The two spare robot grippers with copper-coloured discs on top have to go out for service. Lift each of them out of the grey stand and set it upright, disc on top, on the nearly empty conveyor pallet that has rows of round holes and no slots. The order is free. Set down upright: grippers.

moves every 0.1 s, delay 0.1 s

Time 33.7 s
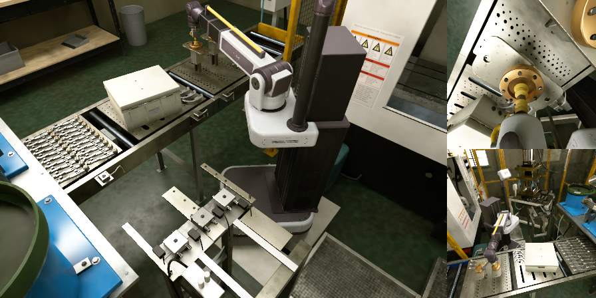C545 R460689654500600500598500518000e474646633

hold
hold
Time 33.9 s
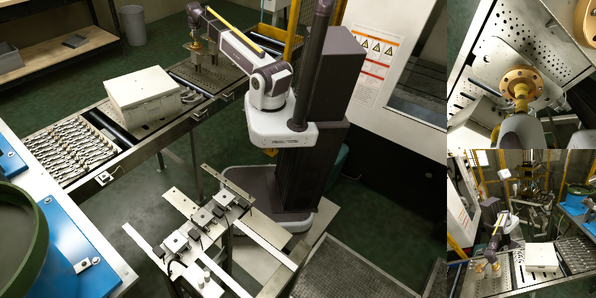C545 R460689654500600500598500518000e474646634

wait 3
R501497498
hold
hold
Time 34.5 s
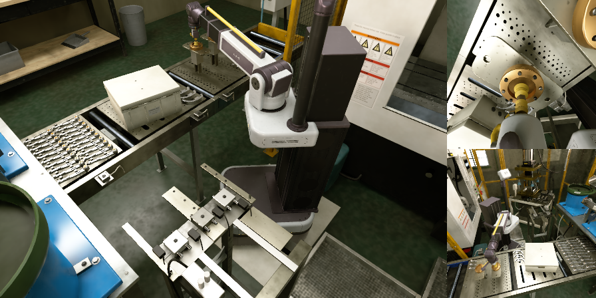C545 R460689654500600500598500518000e474646633

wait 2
R500500500
R500502500
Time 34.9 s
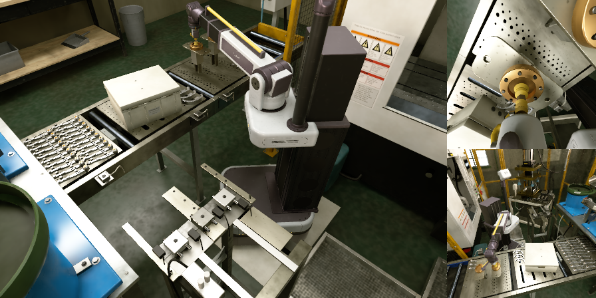C545 R460689654500600500598500518000e474646633

R501504499
R501504499
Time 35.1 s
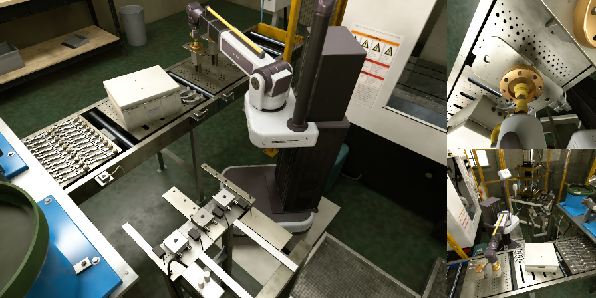C545 R460690654500600500598500518000e474647633

R501504499
R500505500
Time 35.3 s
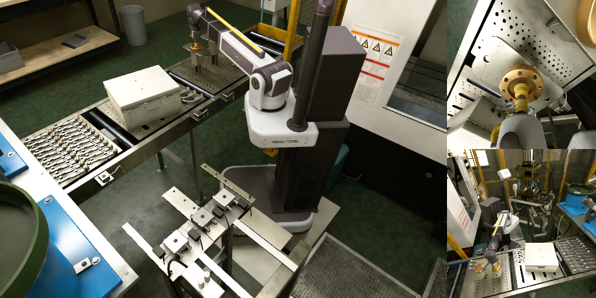C545 R460691654500600500598500518000e475648633

R500498499
hold
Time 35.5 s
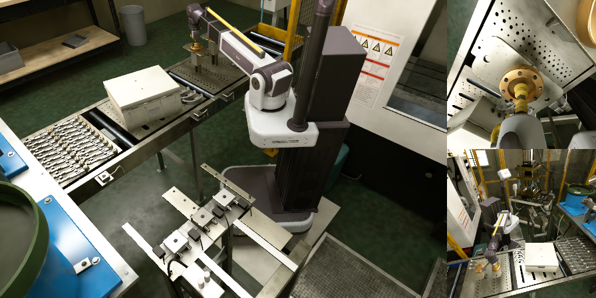C545 R460691654500600500598500518000e474648633

hold
hold
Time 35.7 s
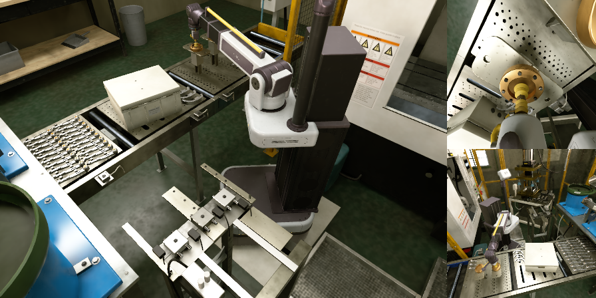C545 R460691654500600500598500518000e474648633

hold
hold
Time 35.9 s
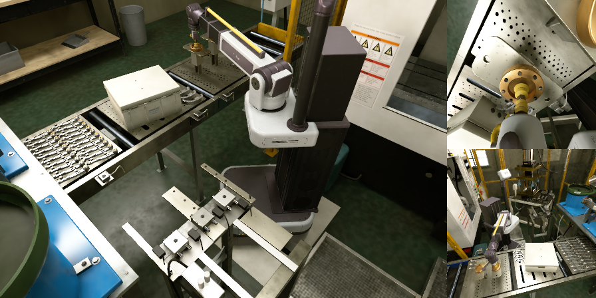C545 R460691654500600500598500518000e474648633

R501501500500500500530
hold
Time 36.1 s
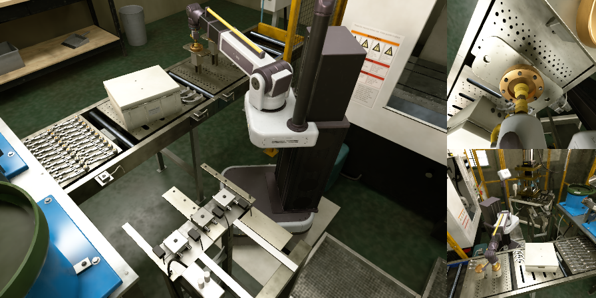C545 R460691654500600500598500518000e474648633

hold
hold
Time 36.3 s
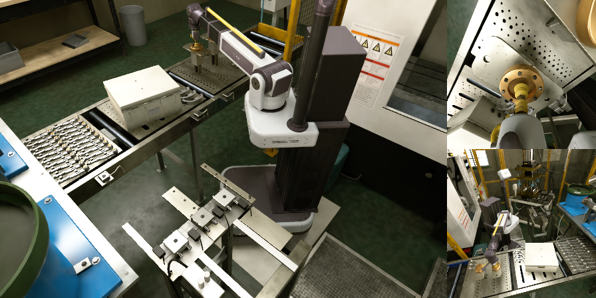C545 R460691654500600500598500518040e475648633

hold
R501499497500500500500
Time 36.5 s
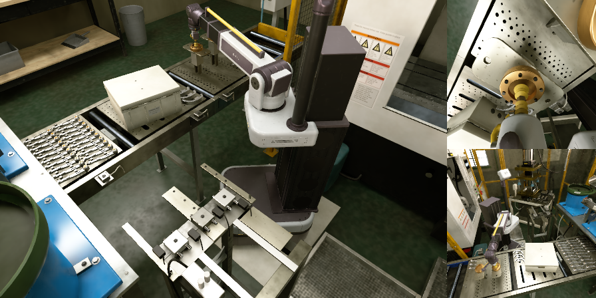C545 R459692655500600500598500518040e475648633

R503496495
R505493493
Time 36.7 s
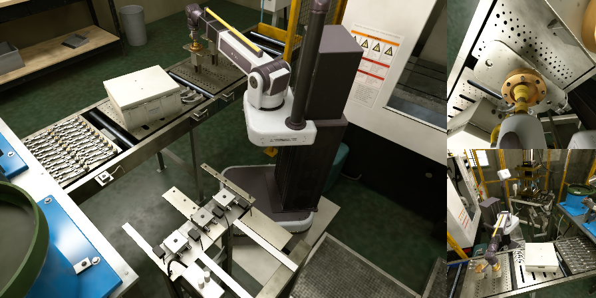C545 R459692656500600500598500518040e475647632

R507487492
R508479491
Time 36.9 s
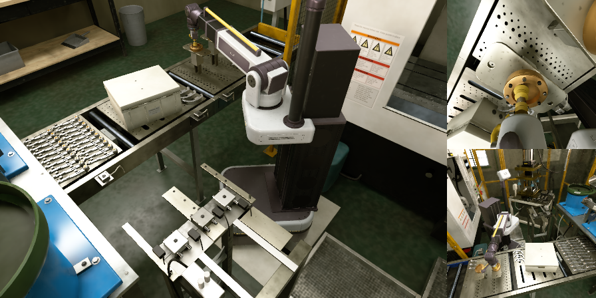C545 R458692656500600499598500518040e476646631

R505472493
R501468498
